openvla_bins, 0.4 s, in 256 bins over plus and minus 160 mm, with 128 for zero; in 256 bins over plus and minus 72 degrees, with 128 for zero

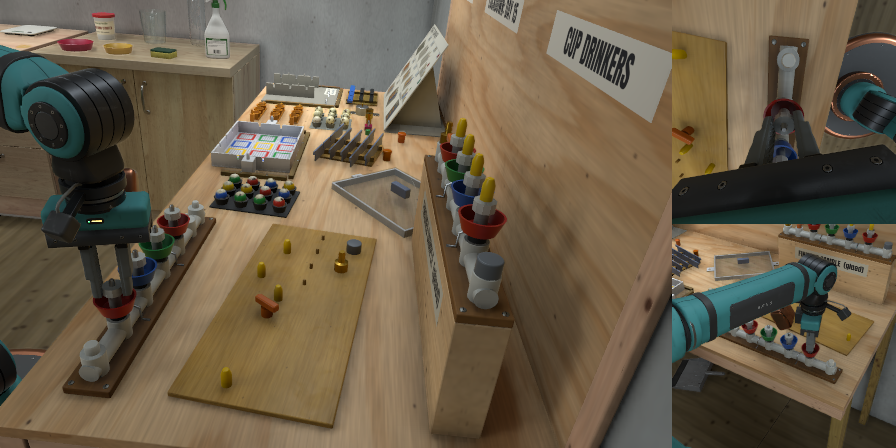R -285 78 653, -6 87 48, -97 6 -23, 24. Camera 496, 6 -87 -48

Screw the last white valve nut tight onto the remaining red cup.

128 128 128 123 202 169 46
